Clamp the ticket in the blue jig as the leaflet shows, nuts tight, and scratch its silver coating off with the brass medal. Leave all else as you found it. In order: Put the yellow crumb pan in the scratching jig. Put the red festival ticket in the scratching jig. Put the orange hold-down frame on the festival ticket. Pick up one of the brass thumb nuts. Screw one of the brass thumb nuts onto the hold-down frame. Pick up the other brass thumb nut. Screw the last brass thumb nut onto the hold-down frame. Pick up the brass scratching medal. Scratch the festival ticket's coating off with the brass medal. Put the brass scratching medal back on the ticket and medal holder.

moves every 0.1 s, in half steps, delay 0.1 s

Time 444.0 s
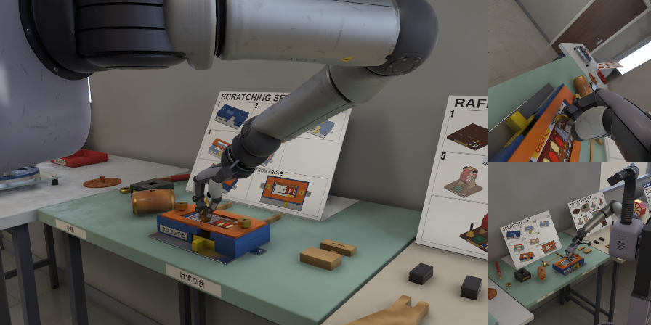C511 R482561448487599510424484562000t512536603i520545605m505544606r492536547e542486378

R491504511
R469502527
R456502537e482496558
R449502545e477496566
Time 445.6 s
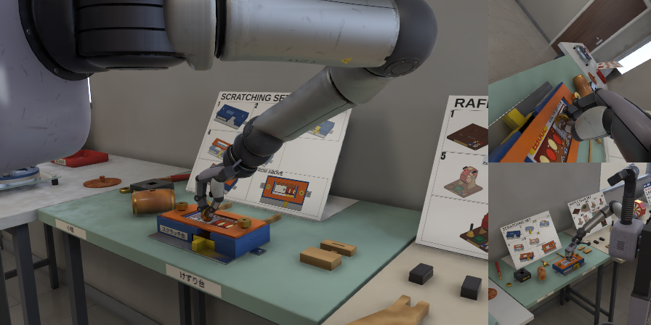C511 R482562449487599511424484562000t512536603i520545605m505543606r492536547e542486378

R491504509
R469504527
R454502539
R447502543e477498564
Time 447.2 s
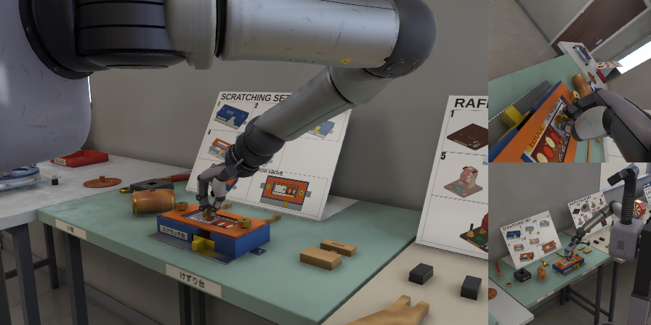C511 R484562450487599511424484562000t512535604i520545605m505543606r492536547e542487378

hold
hold
hold
R502502500
R500502504
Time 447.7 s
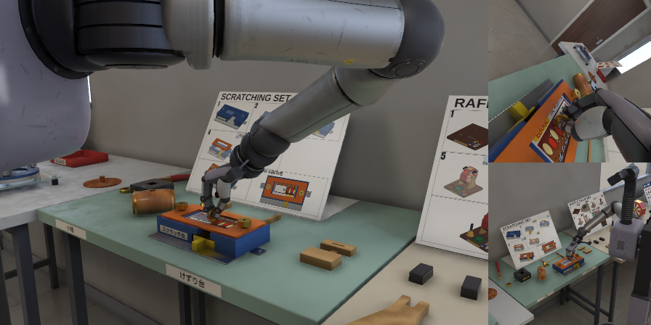C511 R485562448487599510423484562000t512535604i520545605m505543606r492536547e543487375

R486502517
R469502531
R453502541e482498558
R447504545e477494566
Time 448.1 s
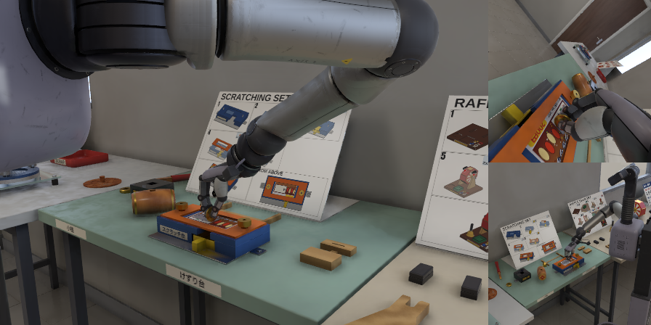C511 R483561451487599510424484562000t512535604i520545605m505543606r492536547e542487378

R447502543e475498562
R450502539i497485493m498479485
R465502530
R484502516
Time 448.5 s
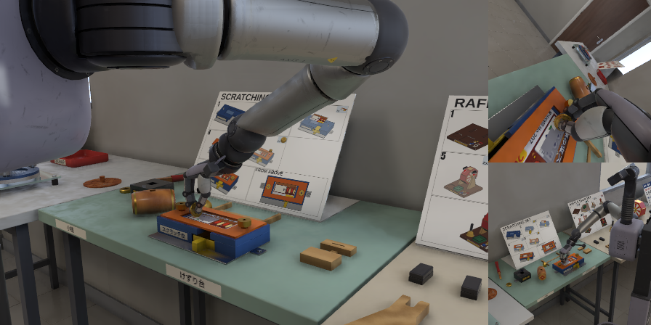C511 R474562458488599510423484562000t512536603i517545605m505543606r492536547e538486389

R511502495i500483491
R531502475
R544502463
R549502457
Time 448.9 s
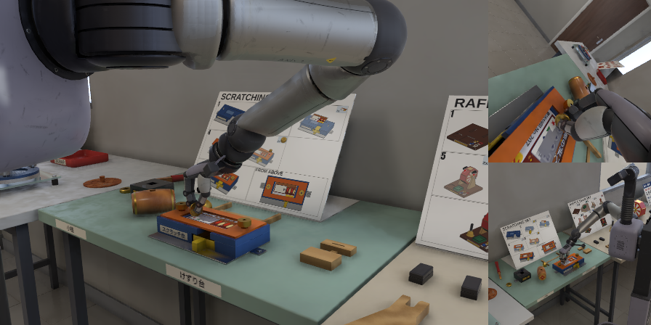C511 R476562457488599510424484562000t513535604i517545605m505542605r492536547e538486389

R551502457
R549502459
R535502472
R517502488
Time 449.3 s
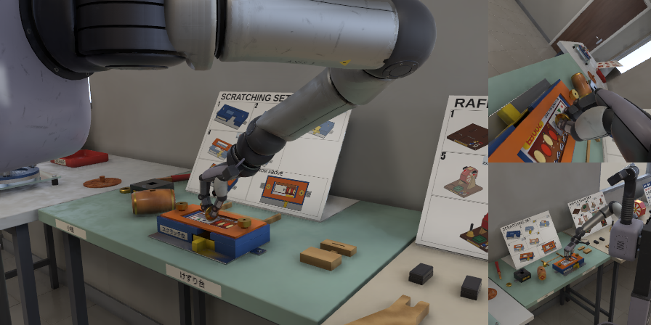C511 R484562450487599510424484562000t513535604i518545605m505542605r492536547e542487379

R491502511
R471502527t500527485i498484492m498482487
R456502537e482496556
R449502543e477500562
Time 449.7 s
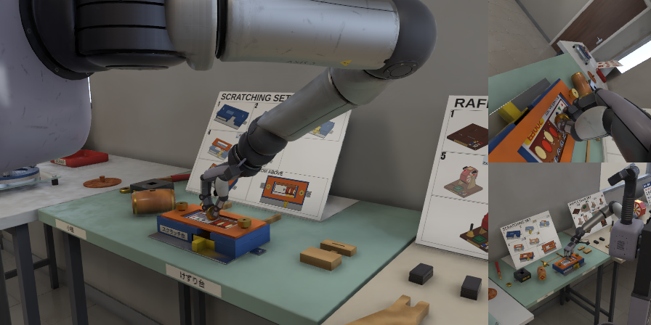C511 R483562452487599510423484562000t513535604i520545605m505542605r492536547e542487379

R447502543t500529484i496489495e475496562
R449502541i496491496e473496560
R465502530e479500542
R484502516i496489495
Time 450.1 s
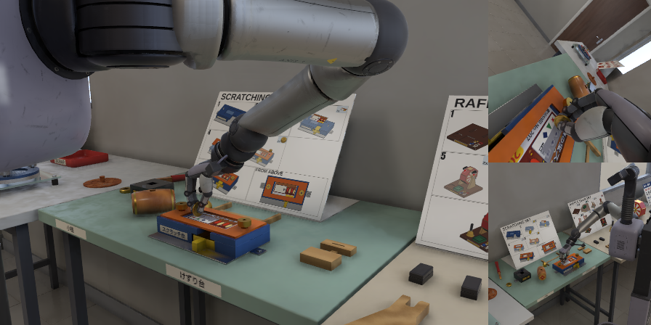C511 R475562459488599510423484562000t512534604i521543605m505542605r492536547e538486389

R511502495
R531502475
R544502463i498485493
R549502457i499484492
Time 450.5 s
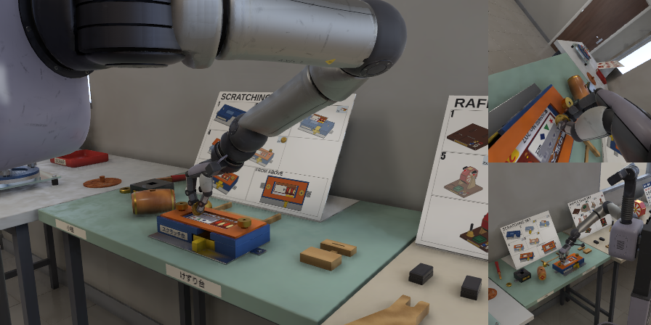C511 R476562459488599510423484562000t512535604i517545605m505542605r492536547e538486389

R551502455
R549502459i496488494
R535502472
R517502488
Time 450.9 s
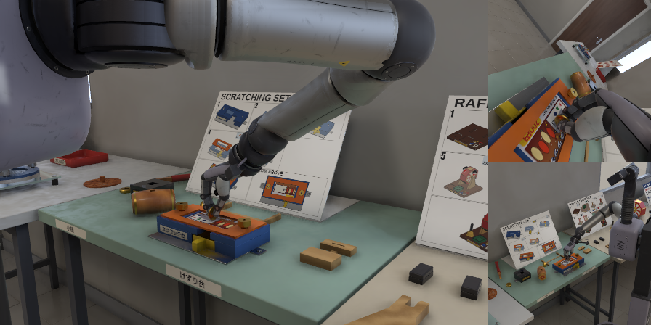C511 R485562451487599510424484562000t512534604i518544605m505542605r492536547e542487379

R491502509i498485493
R471502527
R456502537e482502554
R447502543i497488494
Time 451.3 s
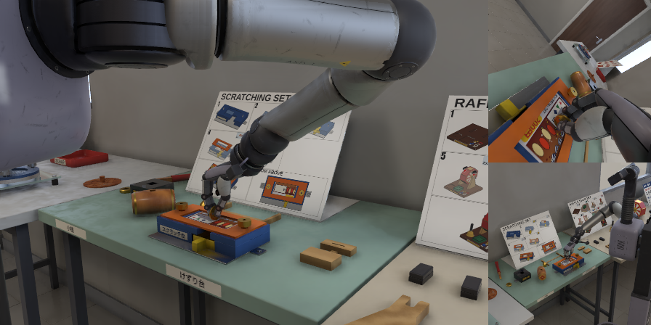C511 R484562453487599510423484562000t512534604i521543605m505542605r492536547e542487379

R447502543i496490495
R449502541
R465502530t503530484i495493497
R484502516i497489495
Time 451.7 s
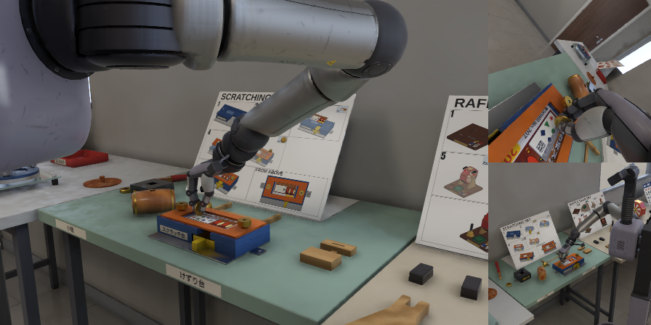C511 R476562460488599510423484562000t511534604i519543605m505543605r492536547e538487389

R511502493i498487494
R533502475
R546502463
R549502457i495491496
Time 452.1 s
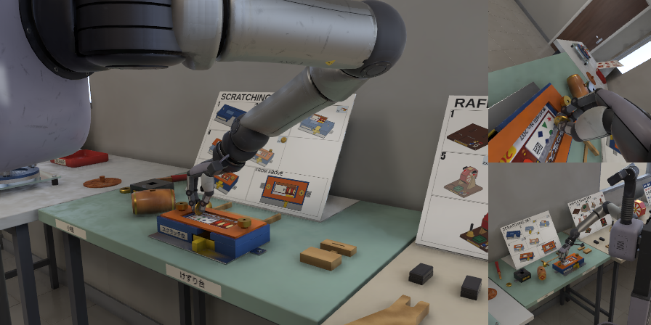C511 R478561459488599510423484562000t512534604i523542604m505543605r492536547e538487389

R551502455
R549502459
R535504472i495490495
R517504488
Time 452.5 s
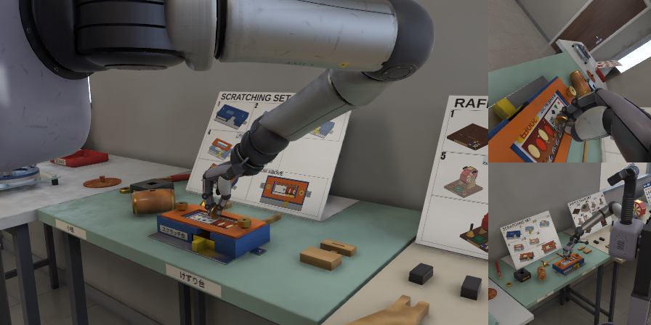C511 R486561452487599510424484562000t512534604i521543605m505543605r492536547e542488379

R491502509t504530484i496488494
R471502527i497486493e488504537
R456502537e482498554
R449502543t503530483i496488493e477498562
